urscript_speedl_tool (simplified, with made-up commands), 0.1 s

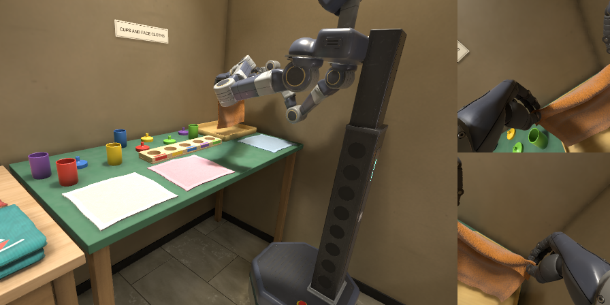R 99 150 1603, -29 94 18, -72 -34 61, 5, tips 15 37 124, 21 56 125, 4 56 126, -13 50 122, -28 52 109. L -30 150 1447, -23 94 25, 72 34 -60, 4, tips 15 -37 125, 21 -56 126, 4 -56 125, -13 -50 122, -27 -52 109. Base. Camera 417, 2 33 94, 100 -7 0

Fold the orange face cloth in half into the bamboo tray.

right: speedl(in_tool([0.000, 0.000, 0.000, 0.00, 0.00, 0.00]), a=5)
right: rq_move(253)
right: set_thumb([0.000, 0.000, 0.000])
right: set_index([0.000, 0.000, 0.000])
right: set_middle([0.000, 0.000, 0.000])
right: set_ring([0.000, 0.000, 0.000])
right: set_little([0.000, 0.000, 0.000])
left: speedl(in_tool([0.000, 0.000, 0.000, 0.00, 0.00, 0.00]), a=5)
left: rq_move(251)
left: set_thumb([0.000, 0.000, 0.000])
left: set_index([0.000, 0.000, 0.000])
left: set_middle([0.000, 0.000, 0.000])
left: set_ring([0.000, 0.000, 0.000])
left: set_little([0.000, 0.000, 0.000])
set_base([0.167, -0.063, 0.00])
